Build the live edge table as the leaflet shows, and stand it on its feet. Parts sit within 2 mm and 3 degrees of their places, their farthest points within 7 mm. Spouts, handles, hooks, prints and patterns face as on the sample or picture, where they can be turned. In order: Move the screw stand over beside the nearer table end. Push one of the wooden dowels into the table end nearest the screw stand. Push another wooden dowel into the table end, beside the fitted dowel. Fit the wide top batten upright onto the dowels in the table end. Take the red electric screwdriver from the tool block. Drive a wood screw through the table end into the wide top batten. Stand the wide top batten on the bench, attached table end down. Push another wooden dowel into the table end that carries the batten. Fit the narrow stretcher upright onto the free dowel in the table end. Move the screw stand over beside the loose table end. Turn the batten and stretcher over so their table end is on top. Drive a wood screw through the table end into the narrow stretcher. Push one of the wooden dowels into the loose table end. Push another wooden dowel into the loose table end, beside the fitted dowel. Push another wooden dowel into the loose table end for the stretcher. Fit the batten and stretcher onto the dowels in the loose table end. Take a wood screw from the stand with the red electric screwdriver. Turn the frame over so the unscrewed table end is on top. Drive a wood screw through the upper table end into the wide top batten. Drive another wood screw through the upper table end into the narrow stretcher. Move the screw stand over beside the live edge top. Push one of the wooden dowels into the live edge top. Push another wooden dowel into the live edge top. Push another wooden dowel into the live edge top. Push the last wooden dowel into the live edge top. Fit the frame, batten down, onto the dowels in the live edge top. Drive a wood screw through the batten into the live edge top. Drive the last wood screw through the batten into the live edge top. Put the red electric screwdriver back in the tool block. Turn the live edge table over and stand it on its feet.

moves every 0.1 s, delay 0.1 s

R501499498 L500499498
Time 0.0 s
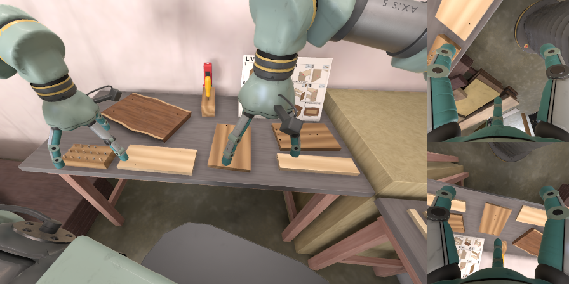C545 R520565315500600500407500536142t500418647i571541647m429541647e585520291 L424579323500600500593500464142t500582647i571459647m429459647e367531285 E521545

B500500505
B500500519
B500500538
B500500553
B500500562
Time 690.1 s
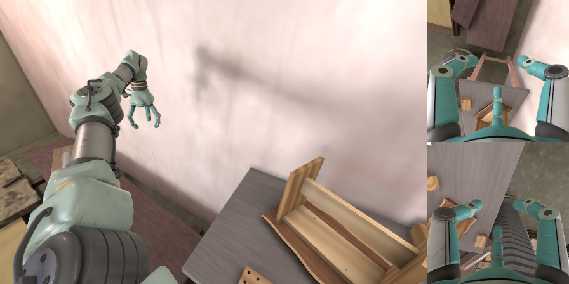C533 R660583214500600499430500429060t500462647i533519646m467519646e623541150 L426586418498600499485500599075t500545646i539477646m461477646e431540346 E545533

B505548554
B504540546
B503530535
B502518521
hold
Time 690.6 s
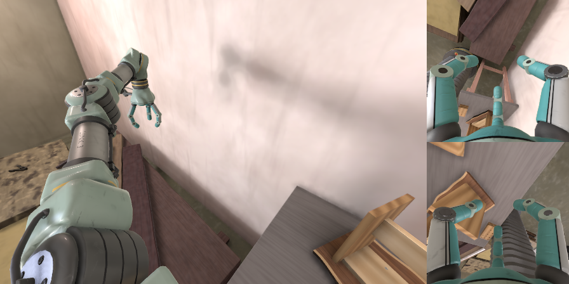C533 R661583213500600499429500429060t500462647i533519646m467519646e624541155 L427585417498600500485500599075t500545646i539477646m461477646e426539347 E545533

hold
hold
hold
hold
hold
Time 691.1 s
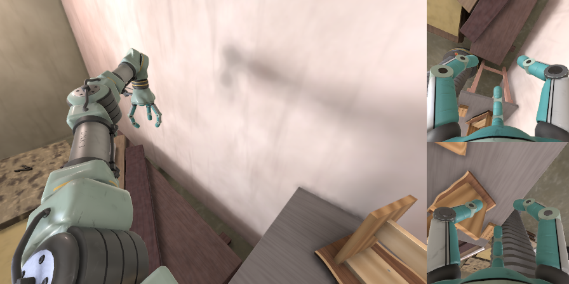C533 R660584215500600500429500429060t500462647i533519646m467519646e622541158 L426584419497600500485499599075t500545646i539477646m461477646e424540350 E545533

hold
hold
hold
hold
hold
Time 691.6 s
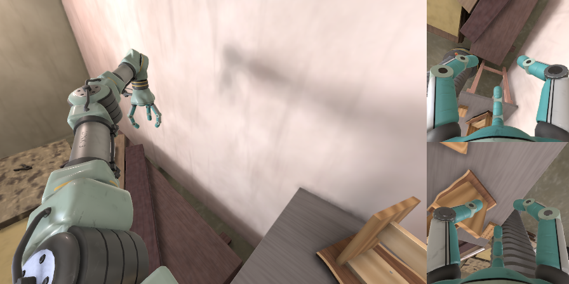C533 R661583214500600500429500429060t500462647i533519646m467519646e623541157 L426585418497600500485500599075t500545646i539477646m461477646e425540349 E545533

hold
R499501499 L499502498
R499507500e501508503 L499508499e503509502
R499516499e501516503 L499517499e503517501
R499526499e501525502 L500525498e503524501
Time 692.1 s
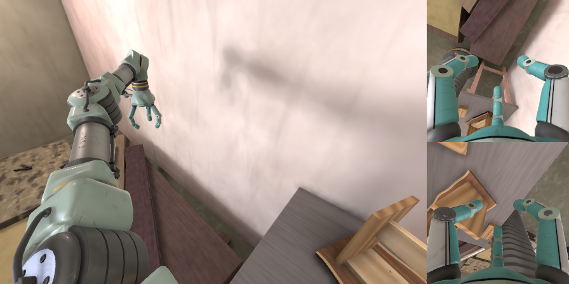C533 R661584215500600500429500429060t500462647i533519646m467519646e623542157 L426586419497600500485500599075t500545646i539477646m461477646e425541349 E545533

R499530498e501528502 L500528497e502528501
R500528498e501528502 L501525498e502528501
R500522498e501523503 L500520498e503523502
R499518499e501520503 L500517498e504520501
R499519499e501521503 L499520498e504521501
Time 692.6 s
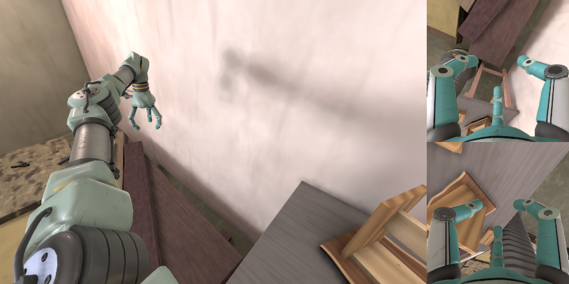C533 R660585214500600500429500429060t500462647i533519646m467519646e623542157 L426587418497600500485500599075t500545646i539477646m461477646e424541349 E545533

R499522499e501524503 L499522498e504524501
R500519499e501523504 L500518498e506522502
R500511499e501515504 L501509498e506514502
L500502498
hold
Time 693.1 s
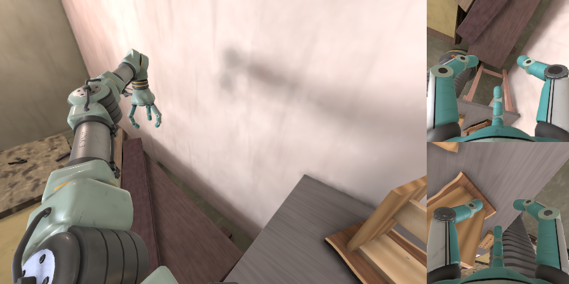C533 R660583215500600500429500429060t500462647i533519646m467519646e622541157 L426584418497600500485500599075t500545646i539477646m461477646e425539349 E545533

hold
hold
hold
hold
E490501
E467503
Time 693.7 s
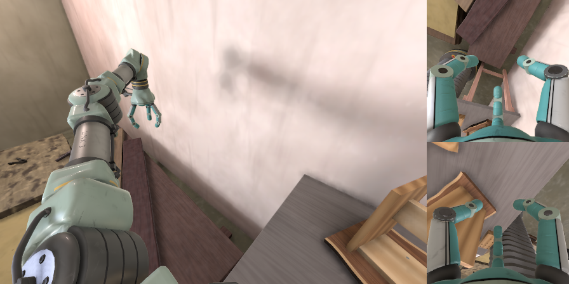C533 R661583216500600500430500429060t500462647i533519646m467519646e623541158 L425585418497600500484500599075t500545646i539477646m461477646e424540349 E545533

L500499498 E435507
E401511
E374514
E356516
E350517
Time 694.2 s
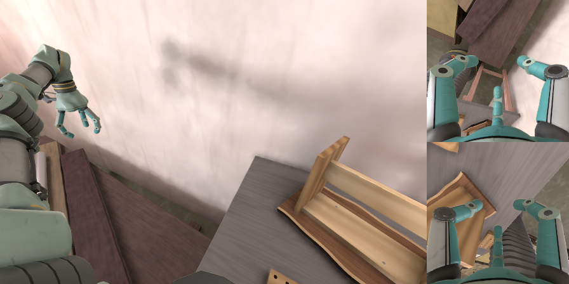C536 R645582297500600500474500404060t500462647i533519646m467519646e640540228 L341583359498600499438500579075t500545646i539477646m461477646e374538298 E516536

E357516
E376514
E406511
E442507
hold
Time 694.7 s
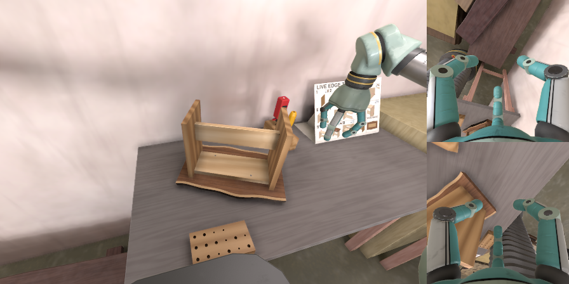C540 R581581368500600500532500405060t500462647i533519646m467519646e615538309 L294582249499600498405500530075t500545646i539477646m461477646e355537217 E482540

hold
R501499499
hold
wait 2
R497495499500496500500t500502500i498499500m501499500
R493490499500492500500t500506498i493496498m507495498
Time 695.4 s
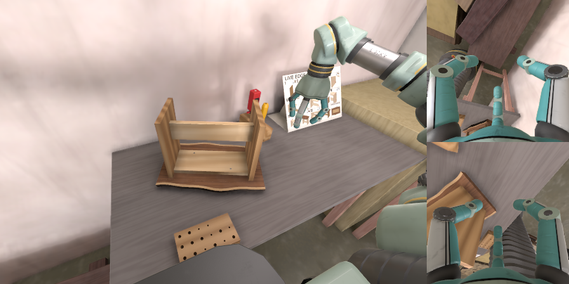C540 R572580373500600500538500408060t500462647i533519646m467519646e609538316 L293582236499600498403500524075t500545646i539477646m461477646e356537208 E478541

R485481500500484500500t500502500i498499500m501499500
R479474501500478500500t500508498i490495497m510494497
R471466501500470500500t500498501i502501501m498502501
R467463501500465500500
R464463501500462500500m495503502
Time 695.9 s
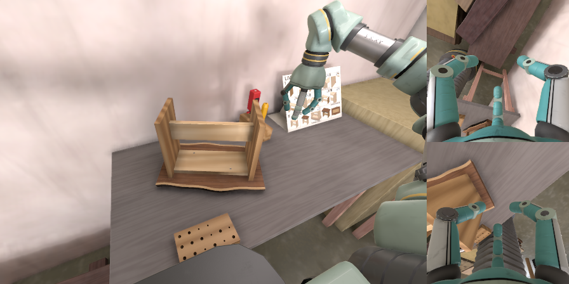C540 R562570374500600500566500425048t500467646i527516645m473516645e602529320 L293582236499600497403500524075t500545646i539477646m461477646e356537208 E478541

R464468501500462500500
R464475501500462501500
R465482502499462501500
R465488502500461501500
R464492502500461500500
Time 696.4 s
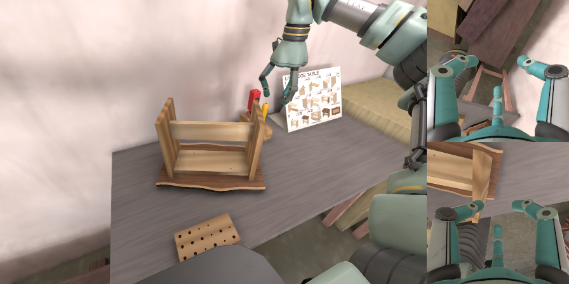C540 R543557375500600499599500483055t500464647i531518646m469518647e589518325 L293582236499600498403500524075t500545646i539477646m461477646e357537208 E478541

R464495502500461500500
R464498502500462500500
R465501502500462501500
R465504501500462501500
R465507501500461501500
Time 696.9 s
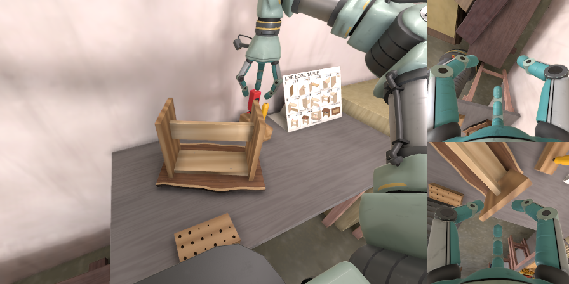C540 R526557376500600499590500544055t500464647i531518646m469518647e576515329 L293582236499600498403500524075t500545646i539477646m461477646e357537208 E478541

R465510501500461501500
R465516502500462501500
R464522502500462501500
R464529502500462501500
R466532502500462501500
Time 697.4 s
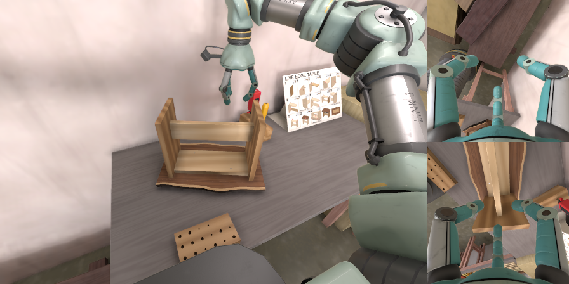C540 R511564377500600499553501585055t500464647i531518646m469518647e564517334 L293582236499600498403500524075t500545646i539477646m461477646e357537208 E478541

R469530501500466501500
R474527500500471500500
R481520500500479500500
R488513500500486500500
R495506500500493501500
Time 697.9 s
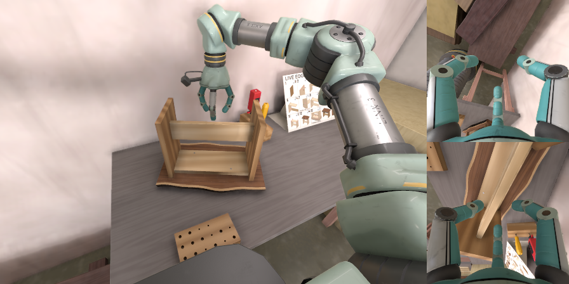C540 R498577378501600499508501600055t500464647i531518646m469518647e555523337 L293582236499600498403500524075t500545646i539477646m461477646e357537208 E478541

R499502499500497501500
hold
hold
hold
R502503499
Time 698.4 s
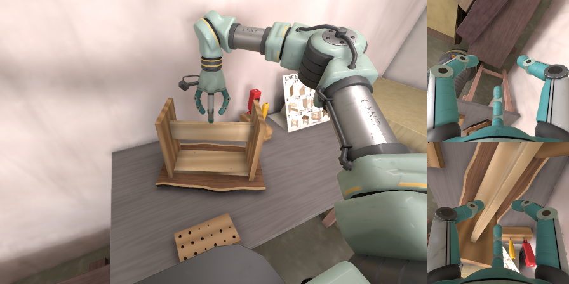C540 R496578378500600499504501600055t500464647i531518646m469518647e554524338 L293582236499600498403500524075t500545646i539477646m461477646e357537208 E478541

R502509499501500500500
R502518499
R502525499
R502533498e501524507
R502537499e501527507
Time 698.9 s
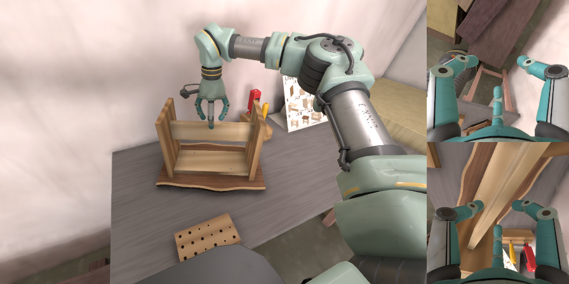C540 R496587378500600499504501600055t500464647i531518646m469518647e556529339 L293582236499600498403500524075t500545646i539477646m461477646e357537208 E478541

R502538499
R502536499
R501532498
R501527498
R501519499
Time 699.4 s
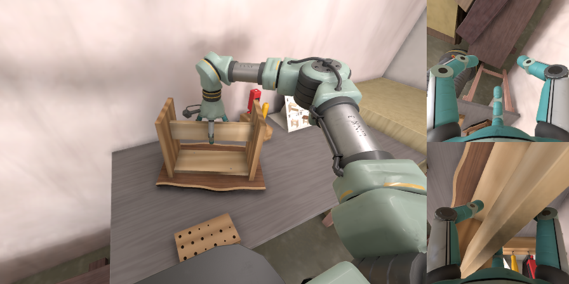C540 R496605378500600499504501600055t500464647i531518646m469518647e557539341 L293582236499600498403500524075t500545646i539477646m461477646e357536208 E478541

R501513499
R501507499
R502504499
hold
hold
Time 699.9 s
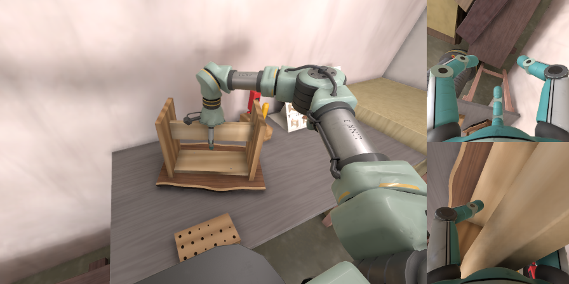C540 R496608378500600500504500600055t500464647i531518646m469518647e557542342 L293582236499600498403500524075t500545646i539477646m461477646e357536208 E478541

hold
Rt500504500i497498500m504498500
Rt500505500i496498500m505497500
Rt500505500
Rt500505500i496498500m505497500
Rt500505500i496498500m505497500
Rt500505500i496498500m505497500
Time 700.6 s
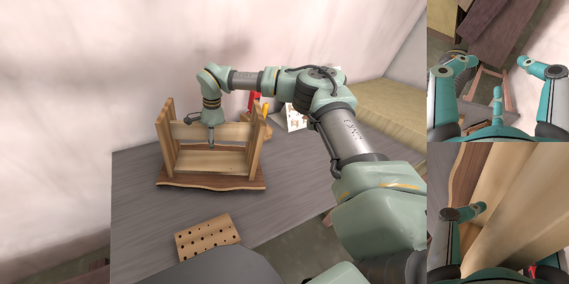C540 R497608378500600499504501600041t500472647i526515646m476514647e557542342 L293582236499600498403500524075t500545646i539477646m461477646e357537208 E478541

Rt500505500i496498500m505497500
R501499499t500505500i496498500m505497500
Rt500505500i496498500m505497500
Rt500505500i496498500m505497500
Rt500505500i496498500m505497500
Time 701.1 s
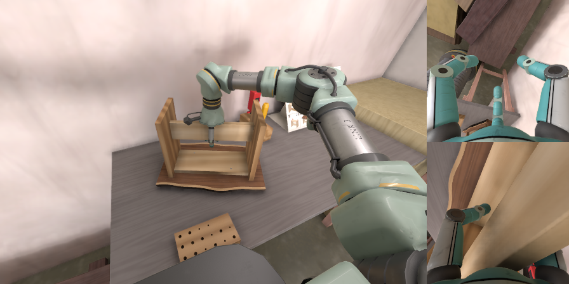C540 R496608378500600500504500600027t500479647i520512646m483510647e557542342 L293582236499600498403500524075t500545646i539477646m461477646e357537208 E478541

Rt500505500i496498500m505497500
Rt500505500i496497500m505497499
Rt500505500i496497500m505497499
Rt500505500i496497500m505497500
Rt500505500i496498500
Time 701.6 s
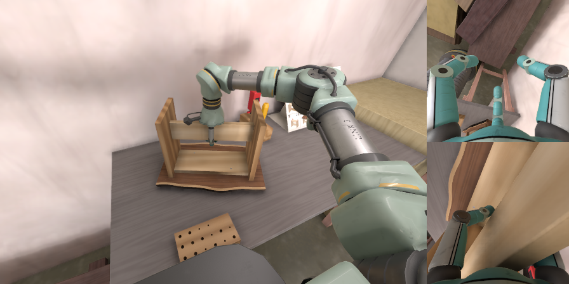C540 R496608378500600500504501600013t500486647i515509647m489506646e557542342 L293582236499600498403500524075t500545646i539477646m461477646e357536208 E478541

Rt500505500i496498500m504498500
Rt500499500i496498500m505497500
Ri496497500m505497500
Rt500499499i496497500
Ri496497500
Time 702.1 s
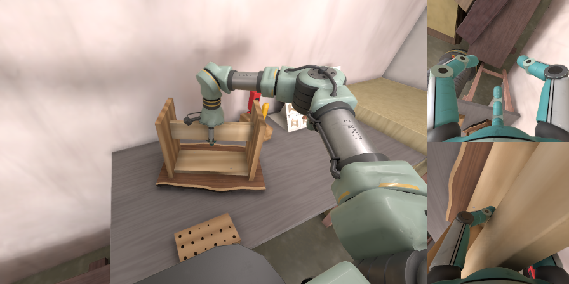C540 R496608378500600500504500600005t500487647i510506647m494504648e557542342 L293582236499600498403500524075t500545646i539477646m461477646e357537208 E478541

Ri495498500
hold
Rt500514493i482490488m519488486
Rt500526483i469482470m534480468
Rt500533474i461478455m541476451
Ri463480457m540478453
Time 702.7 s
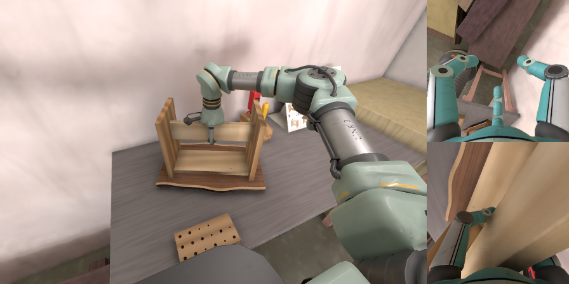C541 R496608378500600499504501600000t500491645i505501645m496501646e557542341 L293582236499600497403500524075t500545646i539477646m461477646e357536208 E478541

Rt500531476i463481459m540478454
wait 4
R501495498
hold
hold
R502494498
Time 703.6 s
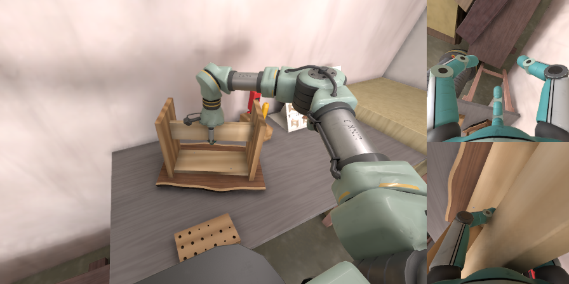C541 R496608377500600500504500600000t500491644i505501645m496501646e557542341 L293582235499600497403500524075t500545646i539477646m461477646e357536207 E478541

R503493498
R503491498
R502487498
R502482498
R501477498
R501469498
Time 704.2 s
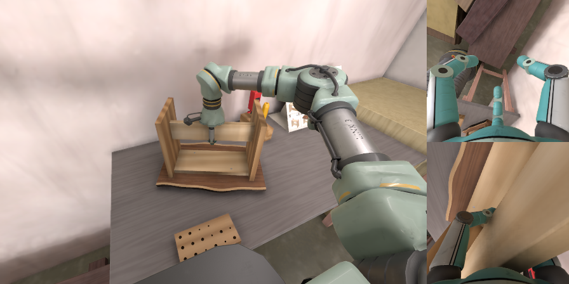C541 R497608376501600499504501600000t500491645i505501645m496501646e558541340 L293582235499600497403500524075t500545646i539477646m461477646e357536206 E478541

R500462498
R499460497
R499452497
R499457498
R500463499
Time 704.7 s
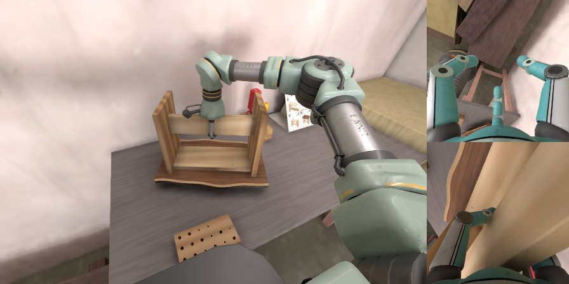C541 R497596376500600500504500600000t500491645i505501645m496501646e558534339 L293581235499600497403500524075t500545646i539477646m461477646e357536206 E478541

hold
hold
hold
hold
hold
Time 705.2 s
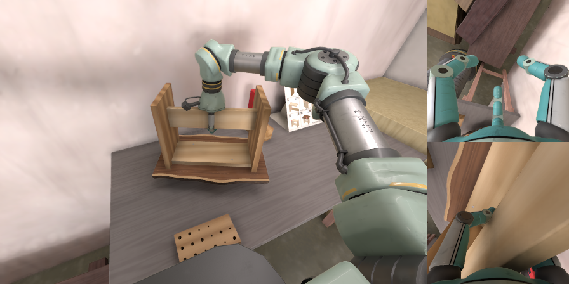C541 R497594376500600499504501600000t500491645i505501645m496501646e557533338 L293581235499600497403500524075t500545646i539477646m461477646e357536205 E478541

hold
hold
hold
hold
B499498500
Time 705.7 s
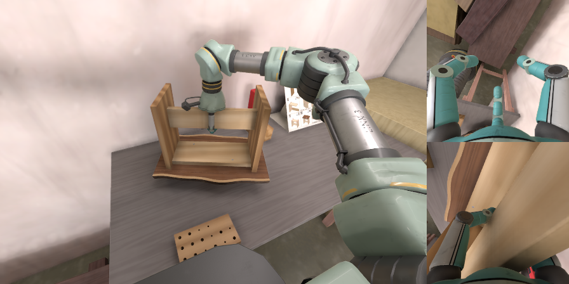C541 R497594376500600499504500600000t500491645i505501645m496501646e557533338 L293581235499600497403500524075t500545646i539477646m461477646e357536205 E478541

B498497500
B498496500
B497496500
B497495501
B497494501
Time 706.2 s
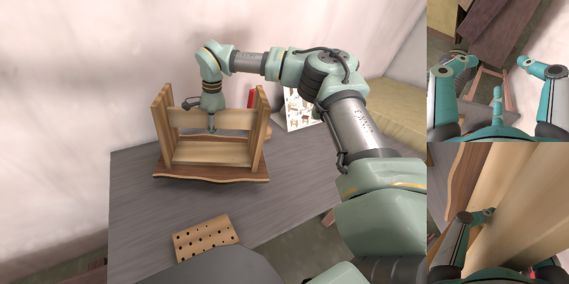C541 R497594376500600500504500600000t500491645i505501645m496501646e558533338 L293581235499600497403500524075t500545646i539477646m461477646e357536205 E478541

B496493500
B495492500
B495492500
B496491501
B495491501
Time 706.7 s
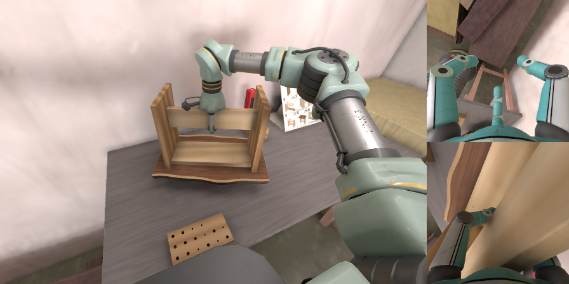C541 R497594376500600500504500600000t500491645i505501645m496501646e558533339 L293581235499600497403500524075t500545646i539477646m461477646e357536206 E478541

B495491501
B495491500
B495490500
B494490500
B494491501
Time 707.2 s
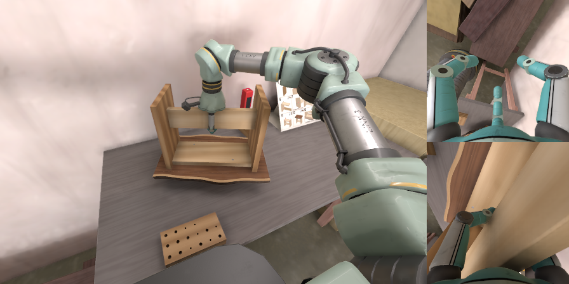C541 R497594376500600499504501600000t500491645i505501645m496501646e558533338 L293582235499600497403500524075t500545646i539477646m461477646e358536205 E478541

B495491501
B495491500
R500485498499500500500 B495492500
B496492500
B496493501
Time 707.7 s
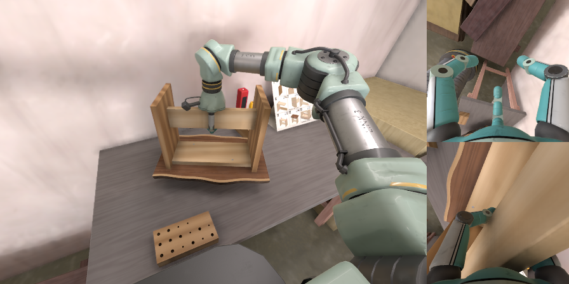C541 R497594376500600499504501600000t500491645i505501645m496501646e557533339 L293581235499600497403500524075t500545646i539477646m461477646e357536206 E478541

B496493501
B497494500
B498495500
B498496500
B498497500
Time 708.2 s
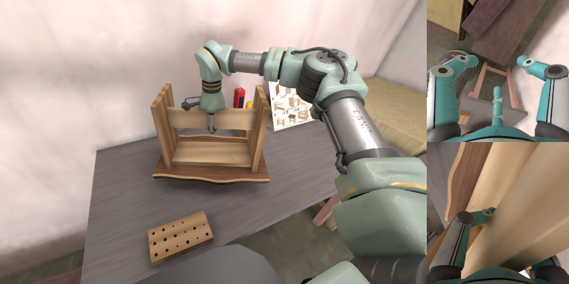C541 R497594376500600499504501600000t500491645i505501645m496501646e557533338 L293581235499600497403500524075t500545646i539477646m461477646e357536206 E478541

R500484497 B498498500
B499498500
hold
hold
hold
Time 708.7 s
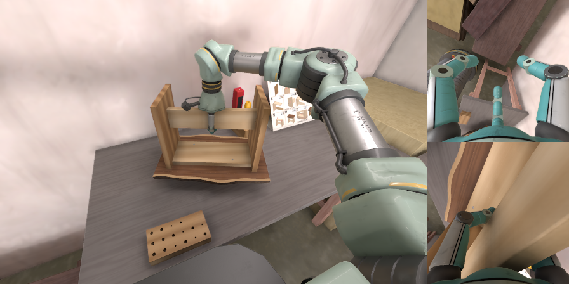C541 R497594376501600499504501600000t500491645i505501645m496501646e557533339 L293581235499600497403500524075t500545646i539477646m461477646e357536206 E478541

hold
B499499500
B499498500
hold
B499498500
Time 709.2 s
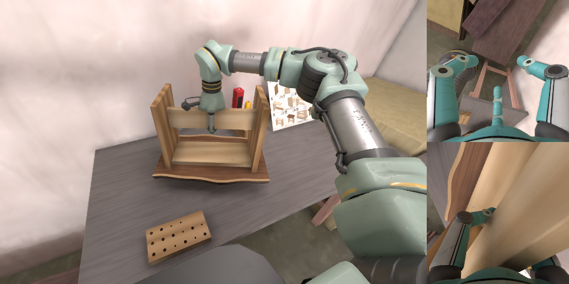C541 R497594376501600499504501600000t500491645i505501645m496501646e557533339 L293582235499600497403500524075t500545646i539477646m461477646e357536205 E478541

B498497500
B498497501
B498497501
B498497500
B498496500
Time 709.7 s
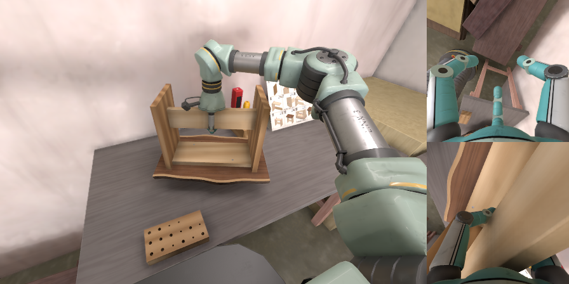C541 R497594376501600499504501600000t500491645i505501645m496501646e557533338 L293581235499600497403500524075t500545646i539477646m461477646e357536205 E478541

B498496500
B498496500
B498496500
B498496500
B497496500
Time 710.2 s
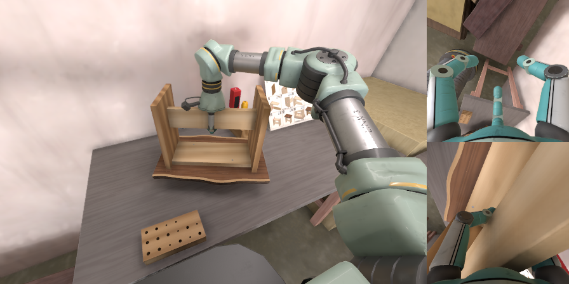C541 R497594376501600499504501600000t500491645i505501645m496501646e557533338 L293581235499600497403500524075t500545646i539477646m461477646e357536205 E478541

B497496500
B497495501
B498495501
B498495500
B497495500
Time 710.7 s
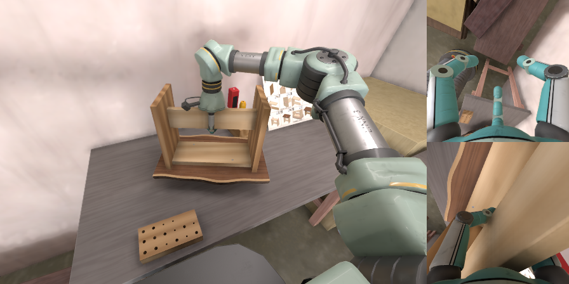C541 R497594376501600499504501600000t500491645i505501645m496501646e557533339 L293581235499600497403500524075t500545646i539477646m461477646e357536206 E478541

B497495500
B497495500
B497495500
B497495501
B498496501
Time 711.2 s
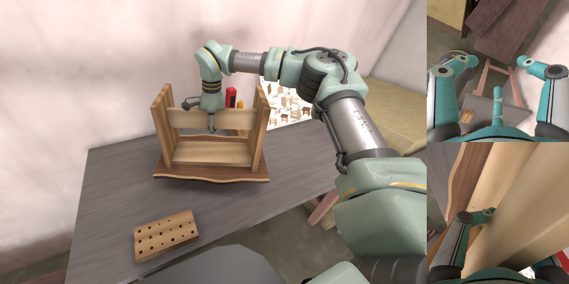C541 R497594376501600499504501600000t500490645i505501645m496501646e557533338 L293581235499600497403500524075t500545646i539477646m461477646e357536205 E478541

B498496500
B497495500
B497495500
B498496500
B498496500
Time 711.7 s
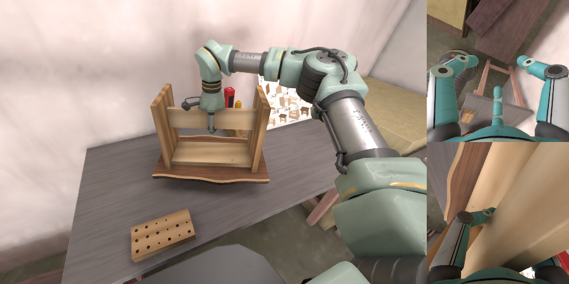C541 R497594376501600499504501600000t500490645i505501645m496501646e557533339 L293581235499600497403500524075t500545646i539477646m461477646e357536206 E478541

B498496500
B498497500
B498497500
B498497501
B498497501
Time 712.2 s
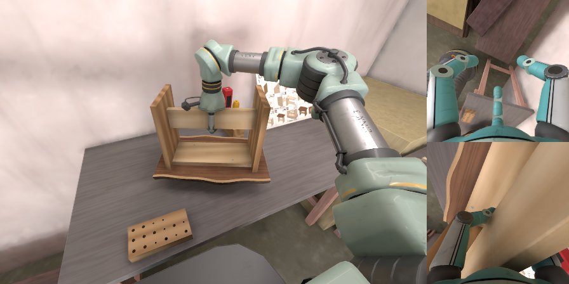C541 R497594376501600499504501600000t500491645i505501645m496501646e557533338 L293582235499600497403500524075t500545646i539477646m461477646e357536205 E478541

B499497500
hold
B499498500
hold
B499499500
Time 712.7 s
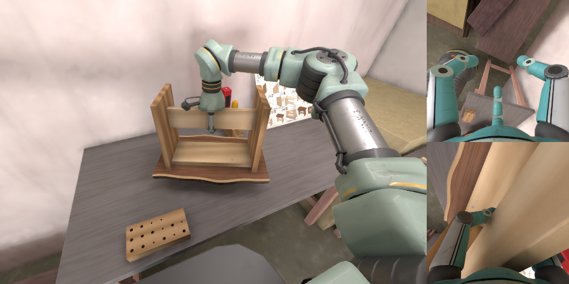C541 R497594376500600499504501600000t500491645i505501645m496501646e557533338 L293581235499600497403500524075t500545646i539477646m461477646e357536205 E478541

B499499500
hold
hold
hold
hold
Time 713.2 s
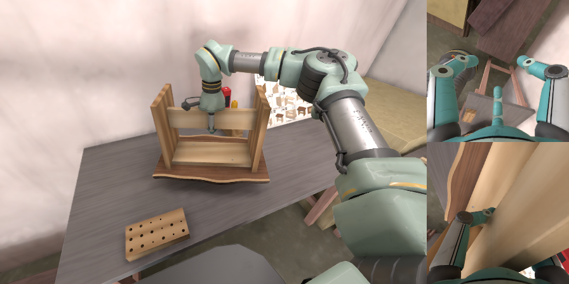C541 R497594376501600499504501600000t500490645i505501645m496501646e557533339 L293581235499600497403500524075t500545646i539477646m461477646e357536206 E478541

R501487497
hold
hold
R501483497
R501479497
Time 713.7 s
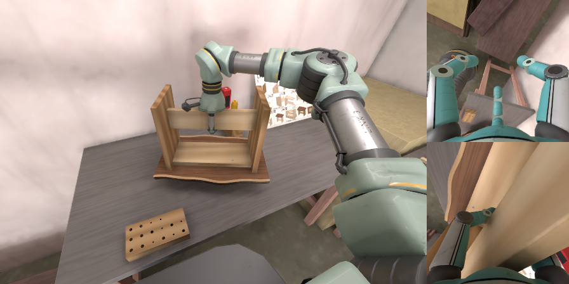C541 R497595376501600499504501600000t500490645i505501645m496501646e557533338 L293581235499600497403500524075t500545646i539477646m461477646e357536205 E478541

R501473497
R501464497
R500455497
R500445497
R500439497
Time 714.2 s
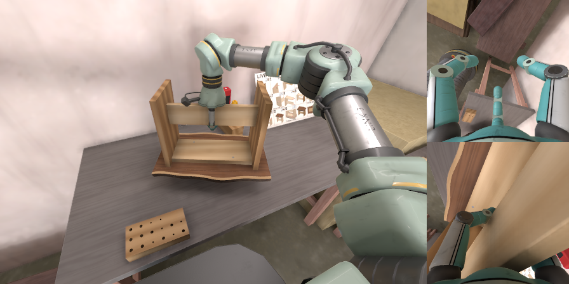C541 R497585376501600499504501600000t500490645i505501645m496501646e556527337 L293581235499600497403500524075t500545646i539477646m461477646e357536205 E478541

R501435497
R501435497
R501439497
R501446497
R501457497500500500500
